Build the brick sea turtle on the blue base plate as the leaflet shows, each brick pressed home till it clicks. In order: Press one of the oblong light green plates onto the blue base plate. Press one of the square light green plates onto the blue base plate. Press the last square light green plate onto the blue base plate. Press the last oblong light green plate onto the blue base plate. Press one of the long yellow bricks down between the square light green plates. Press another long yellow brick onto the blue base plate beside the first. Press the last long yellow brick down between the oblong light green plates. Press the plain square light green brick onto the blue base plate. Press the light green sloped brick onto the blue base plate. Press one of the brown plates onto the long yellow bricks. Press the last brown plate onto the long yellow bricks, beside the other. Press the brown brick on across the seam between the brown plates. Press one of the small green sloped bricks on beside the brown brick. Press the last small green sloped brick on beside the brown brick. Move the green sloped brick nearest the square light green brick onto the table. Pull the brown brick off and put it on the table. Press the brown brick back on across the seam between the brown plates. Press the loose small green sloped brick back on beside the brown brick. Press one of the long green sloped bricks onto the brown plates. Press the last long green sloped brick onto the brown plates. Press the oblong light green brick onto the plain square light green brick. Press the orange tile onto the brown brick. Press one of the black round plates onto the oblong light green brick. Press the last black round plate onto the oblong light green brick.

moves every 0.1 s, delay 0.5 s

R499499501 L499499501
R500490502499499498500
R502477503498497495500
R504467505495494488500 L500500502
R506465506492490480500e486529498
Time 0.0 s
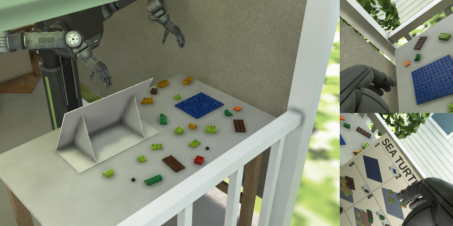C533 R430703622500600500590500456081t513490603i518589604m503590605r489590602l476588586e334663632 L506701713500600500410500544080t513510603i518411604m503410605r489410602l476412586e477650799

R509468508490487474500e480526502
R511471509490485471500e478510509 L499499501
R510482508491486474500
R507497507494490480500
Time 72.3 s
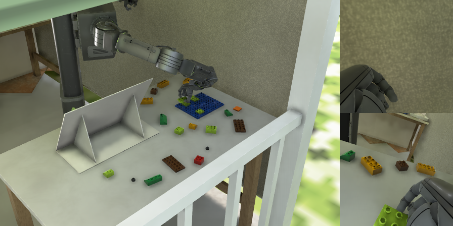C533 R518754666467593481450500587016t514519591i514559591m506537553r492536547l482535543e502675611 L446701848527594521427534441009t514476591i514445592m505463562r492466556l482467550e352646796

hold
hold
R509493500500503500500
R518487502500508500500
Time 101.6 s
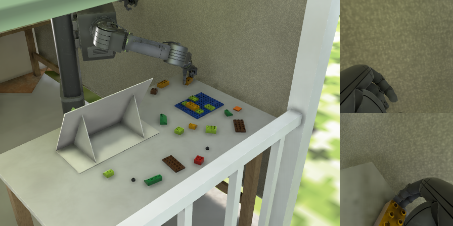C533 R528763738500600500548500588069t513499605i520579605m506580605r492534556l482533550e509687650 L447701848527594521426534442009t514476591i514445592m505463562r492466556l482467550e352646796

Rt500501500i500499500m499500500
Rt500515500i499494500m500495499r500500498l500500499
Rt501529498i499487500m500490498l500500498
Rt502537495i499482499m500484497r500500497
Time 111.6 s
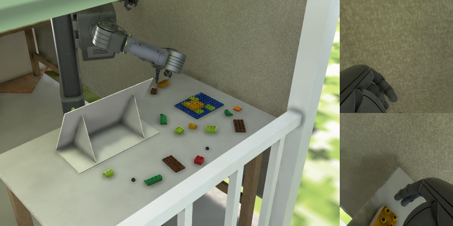C533 R494759730500600500568500573078t513494604i520585605m505585605r491534556l482533550e507693645 L447701848527594521426534442009t514476591i514445592m505463562r492466556l482467550e352646796

hold
Rt500506500i500494500m500494500
hold
Rt500506500i500495500m500494500
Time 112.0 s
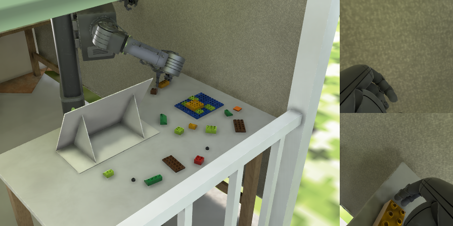C533 R494763730500600500569500572078t513494604i520585605m505585605r491534556l482533550e506696646 L447701848527594521426534442009t514476591i514445592m505463562r492466556l482467550e352646796

Rt500505500i500495500m500494500
Rt500506500i500495500m500495500
Rt500506500i500495500m500495500
Rt500502500i500499500m500499500
Rt500514500i500494500m500494500r500500499l500500499
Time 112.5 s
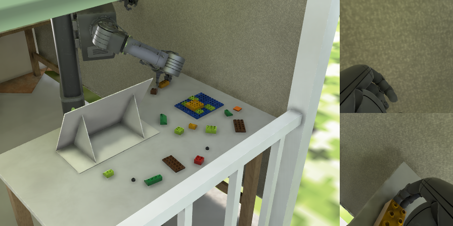C533 R494763730500600500569500572067t513500604i520579605m505579605r491534556l482533550e506696646 L447701848527594521426534442009t514476591i514445592m505463562r492466556l482467550e352646796

Rt501527498i499488500m500488499r500500497l500500498
Rt502536494i499483499m500483497l501500498
Ri499482499l501500498
Rt502535493i499481499m500482497r500500498l501500498
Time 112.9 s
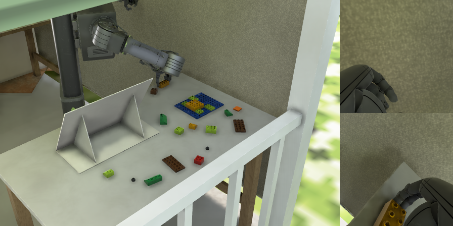C533 R494763730500600500569500572060t513503604i520576605m505576605r491534556l482533550e506696646 L447701848527594521426534442009t514476591i514445592m505463562r492466556l482467550e352646796

Rr500500498
Rr500500498l500500498
hold
Rt503534493r500500498l500500498
R500490499500499500500
R500474499500496500500e508481498
R506460493500490500500r500501498l500501498e512466488
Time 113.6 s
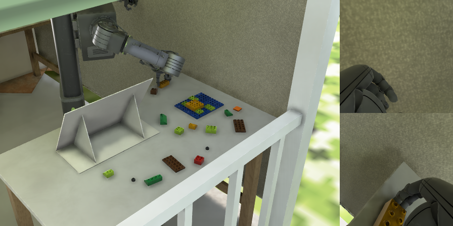C533 R494763730500600500569500572058t513505605i520575605m505575605r492534551l482533546e506696646 L447701848527594521426534442009t514476591i514445592m505463562r492466556l482467550e352646796

R516454482500482500500
R527460471499475500500
R535473463500470500500
R538486460500468501500e499446458
R538494460500467501500r500501499l500501500
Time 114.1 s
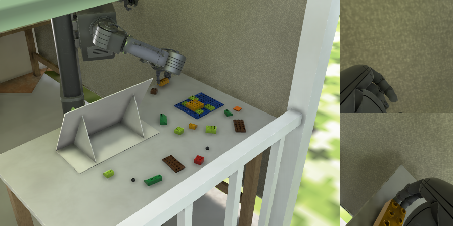C533 R494756729500600500565500576058t513505605i520575605m505575605r492534549l482534544e508690644 L447701848527594521426534442009t514476591i514445592m505463562r492466556l482467550e352646796

R535497464501470501500e499440493
R529497471501475501500e499446505
R527497477501481499500
R525497480501484499500e496499488
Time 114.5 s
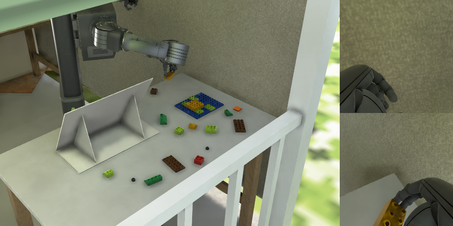C533 R505746718500600499536501593058t513505605i520575605m505575605r492534548l482534543e510672628 L447701848527594521426534442009t514476591i514445592m505463562r492466556l482467550e352646796

R527498477500480499500e492533468
R530500469500474500500e489547464
R535500461500469500500e490542475
R538501458501467500500e495530491
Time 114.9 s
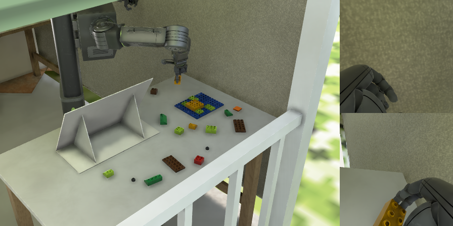C533 R515746707499600499504501600058t513505605i520575605m505575605r492535547l482535543e509654627 L447701848527594521426534442009t514476591i514445592m505463562r492466556l482467550e352646796

R540505458501467501500e501524507
R541512458500469500500
R533520466500474500500
R520527478500481499500
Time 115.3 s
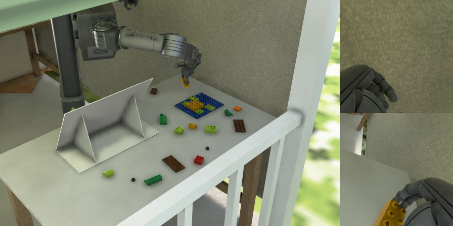C533 R525745699501600499481501598058t513505605i520575605m505575605r492535547l482535543e507663619 L447701848527594521426534442009t514476591i514445592m505463562r492466556l482467550e352646796

R509524490499488499500
R503517496
hold
hold
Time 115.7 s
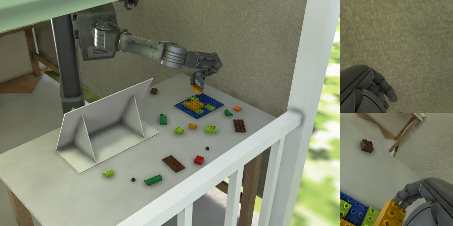C533 R541749683500600501442499581058t513505605i520575605m505575605r492535547l482535543e507675620 L447701848527594521426534442009t514476591i514445592m505463562r492466556l482467550e352646796

hold
hold
R499500499498500497500
R499500499497499495500
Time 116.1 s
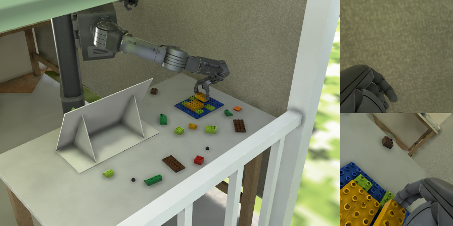C533 R543756680500600500434500575058t513505605i520575605m505575605r492535547l482535543e508680625 L447701848527594521426534442009t514476591i514445592m505463562r492466556l482467550e352646796

hold
R499500499
R499504499
R499508499
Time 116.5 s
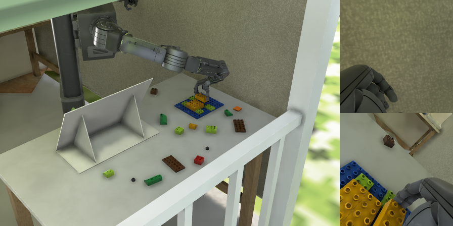C533 R543756680500600500434501575058t513505605i520575605m505575605r492535547l482535543e508680625 L447701848527594521426534442009t514476591i514445592m505463562r492466556l482467550e352646796

R499510499
R499509499
R500506499
R500504499
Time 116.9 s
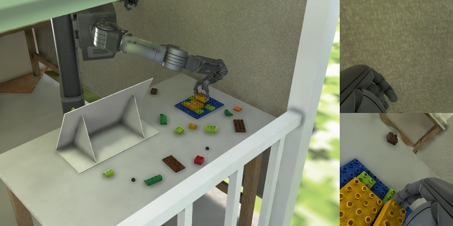C533 R543756680505600497433505574058t513505605i520575605m505575605r492535547l482535543e508679625 L447701848527594521426534442009t514476591i514445592m505463562r492466556l482467550e352646796

hold
hold
R497500499
R496500499
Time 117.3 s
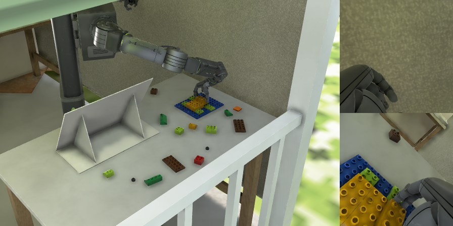C533 R543760680505600497433505574058t513505605i520575605m505575605r492535547l482535543e507681626 L447701848527594521426534442009t514476591i514445592m505463562r492466556l482467550e352646796

R496500499
hold
R499500499501500501500
R499501498503500502500
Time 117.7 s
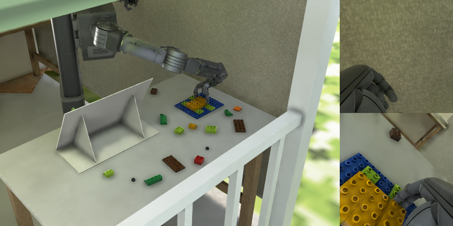C533 R543760680505600497433505574058t513505605i520575605m505575605r492535547l482535543e507682626 L447701848527594521426534442009t514476591i514445592m505463562r492466556l482467550e352646796

R500502498503500503500
R500502498503500502500
R500503499e502502504
R499505499
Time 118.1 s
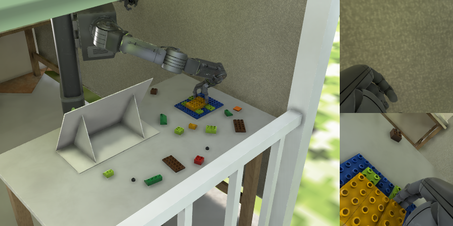C533 R542760680504600497433505574058t513505605i520575605m505575605r492535547l482535543e507682625 L447701848527594521426534442009t514476591i514445592m505463562r492466556l482467550e352646796

R499507499
R499509499
R500511499
R500512499
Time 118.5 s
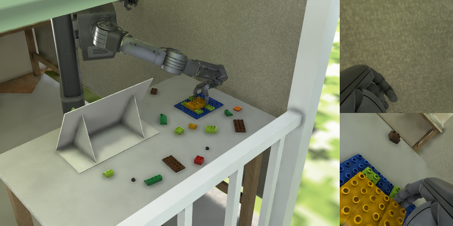C533 R542761680502600501433500574058t513505605i520575605m505575605r492535547l482535543e507683626 L447701848527594521426534442009t514476591i514445592m505463562r492466556l482467550e352646796

hold
hold
R500512499499500500500
hold
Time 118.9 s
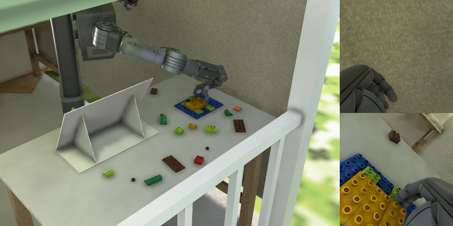C533 R542761680502600501433500574058t513504604i520574605m505574605r492535547l482535543e507683626 L446701848527594521426534442009t514476591i514445592m505463562r492466556l482467550e352646796

hold
R500505499500500500500t501528497i499487500m500488499r500501500
R500500499t500510500i499496500m500496500
R500498499t500499500i500501500m500501500r500499500
Rt500499500i500501500m500501500r500499500
Rt500498500i500502500m500501500
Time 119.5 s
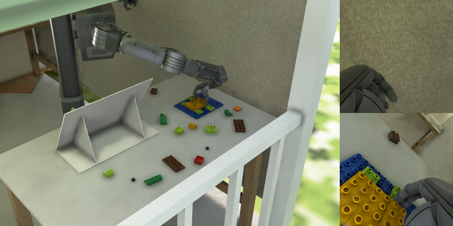C533 R542762680501600502433500574058t513504604i521574605m505574605r492535547l482535543e507684627 L446701848527594521426534442009t514476591i514445592m505463562r492466556l482467550e352646796

R499498499t500498500i500502500m500502500
R499497499t500494500i500505500m500505500r500500501l500499501
R499496499t500496500i500504500l500500502
R499489499t500499500i499502500m500502500r500499505l500499503
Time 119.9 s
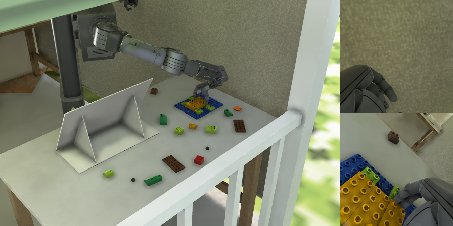C533 R542761680501600502433499574062t513502604i521576605m506576605r492535547l482535543e507683626 L447701848526594521426534442009t514476591i514445592m505463562r492466556l482467550e352646796

R501484497r500499504
R510485486l501498504
R518491475499500501500r500500502e501496503
R517498477
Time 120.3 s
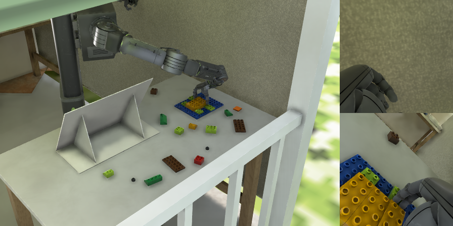C533 R542761680501600501433500574071t513497604i521580605m506580605r492535548l481535544e507683626 L447701848527594521426534442009t514476591i514445592m505463562r492466556l482467550e352646796

R509502487r500500502l500500502
R502504495499500500500
R500504499r500500502
R499504499
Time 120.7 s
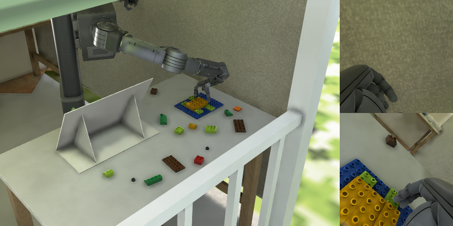C533 R545756676501600501433500574070t513498604i520580605m506580605r492534552l482533548e507681624 L447701848527594521426534442009t514476591i514445592m505463562r492466556l482467550e352646796

R499505500
R499505499
R499507499
R499508499m499500501
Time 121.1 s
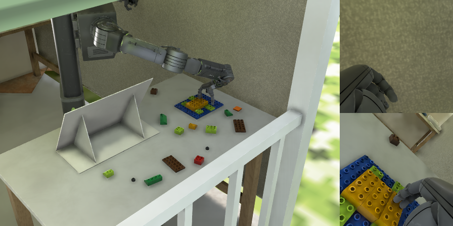C533 R548757673500600500433500574070t513498604i520580605m506580605r492534554l482533550e508681626 L447701848527594521426534442009t514476591i514445592m505463562r492466556l482467550e352646796

R499510499
R500511499
R500513498
R500515498m499501502
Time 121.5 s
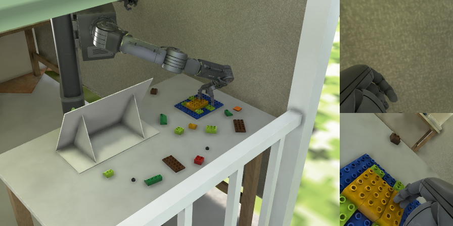C533 R548758673500600501433499574070t513498604i520580605m506580604r492534555l482533550e507682627 L447701848527594521426534442009t514476591i514445592m505463562r492466556l482467550e352646796

R500516499
Rm499501503
R500515499i501500501
hold
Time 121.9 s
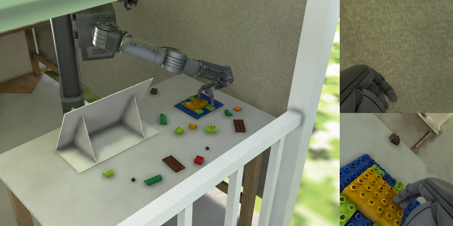C533 R548759673499600502433498574070t513498604i520581605m506580604r492534555l482533550e507684628 L446701848527594521426534442009t514476591i514445592m505463562r492466556l482467550e352646796

Rm499502503
Ri501500500m499502503
R500514499 L504501497
R500506499498500499500 L512506487500502501500
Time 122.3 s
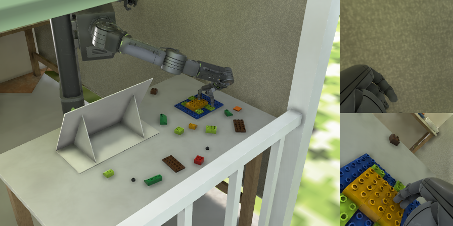C533 R548759673498600504433496574069t513498604i519580605m505579604r492534555l482533550e507684628 L446701848527594521426534442009t514476591i514445592m505463562r492466556l482467550e352646796

R500498499500500499500m499503503 L522512474500505501500
R500495499 L531518460499512502500
R500491499499501499500 L536522452498518502500
R496479494499503500500e500483484 L536524449498523503500
R492467486500506500500m501498498 L535523450498526504500
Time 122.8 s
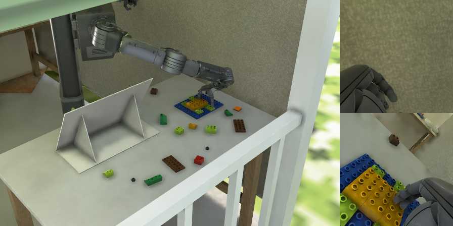C533 R548759673498600504433496574069t513498604i520580606m505579604r492534555l482533550e507685628 L446701847527594521426534442009t514476591i514445592m505463562r492466556l482467550e352648796

R486461471501514501500 L534523451498528505500
R480462458502521502500 L534522452498530505500
R476466450503527502500 L534521453498530505500
R474470448504530502500 L533521455499531505500
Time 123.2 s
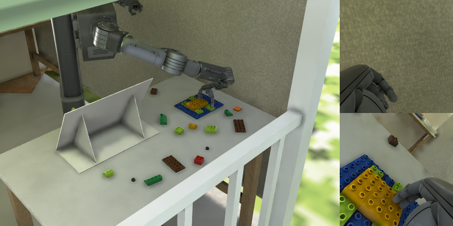C533 R548757673498600504434495575070t513498604i520580606m504582607r492534555l482533550e507682625 L458708834527595516417532453009t514476591i514445592m505463562r492466556l482467550e357652803

R475473450505532502500e446483440 L532520456499531504500e550504527
R476475452505533502500 L531520458500531504500e549514524
R477476455505533502500 L531520459501531505500e547527521
R476478456505533502500 L531520459502531505500
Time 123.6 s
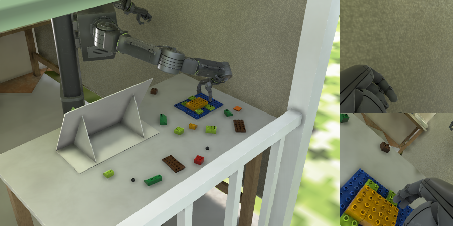C533 R543744663499600505448495585069t513498604i520580606m505580605r492534555l482533550e498673603 L470716816525597505405525484009t514476591i514445592m505463562r492466556l482467550e370650814

R477479457505533501500 L531520458502532504500
R478479458505533500500 L531519457502532504500
R479479459504533499500 L531519457502532504500
R479479460504533499500 L532520457503531504500
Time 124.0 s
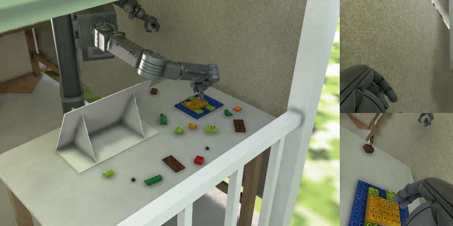C533 R535735645500599511485489598069t513498604i520580606m505580605r492534555l482533550e478667583 L482724801519598496404519521009t514476591i514445592m505463562r492466556l482467550e388654823

R479479461504533499500e433497492 L533520456504530503500
R479479461504534498500e435497497 L533521454504530502500e565540483
R479480461504534498500 L534522453504529502500e567535476
R478480461503533497500 L535522451505528502500
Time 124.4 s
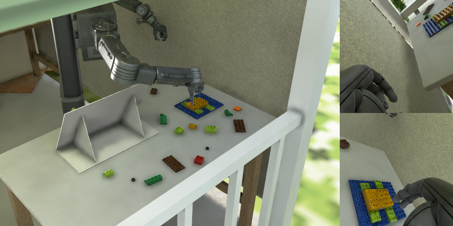C533 R527727630506599515526484595069t513498604i520580606m505580605r492534555l482533550e454665572 L493731786510599493418513556009t514476591i514445592m505463562r492466556l482467550e406672826

R478479460503533497500 L537524450505526501500
R478479460503533497500 L536526450504524500500
R478478459502533497500 L530526458503518500500
R477477458501532496500 L521523470503512500500
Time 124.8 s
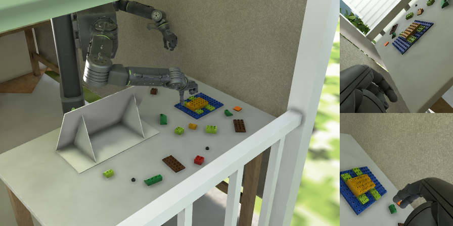C533 R521720618513598516558480579069t513498604i520580606m505580605r492534555l482533550e436664570 L504738772504600494441508580009t514476591i514445592m505463562r492466556l482467550e422685823

R476475456501532496500 L511515484502506499500
R477474455501531496500e472458523
R485473455501530496500e479475518
R497475457500528496500e485506507
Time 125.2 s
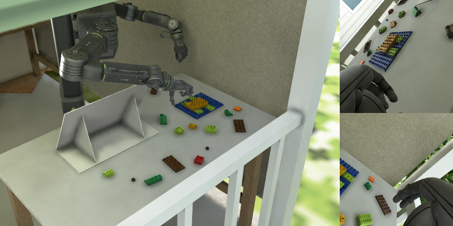C533 R513712602523597512586474543069t513498604i520580606m505580605r492534555l482533550e411656575 L518748752500600498474502597009t514476591i514445592m505463562r492466556l482467550e451697806

R510488470500522497500e496532494
R520500485500516498500e507545485 L500500500500500500500
R517505496499509499500e511534487 L499500500
R510502500
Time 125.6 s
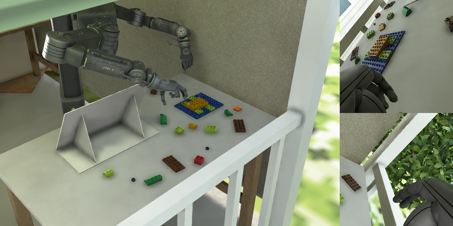C533 R506704585531595502595469507069t513498604i520580606m505580605r492534555l482533550e400642582 L522753746500600500482500598009t514476591i514445592m505463562r492466556l482467550e455699802

hold
hold
hold
hold
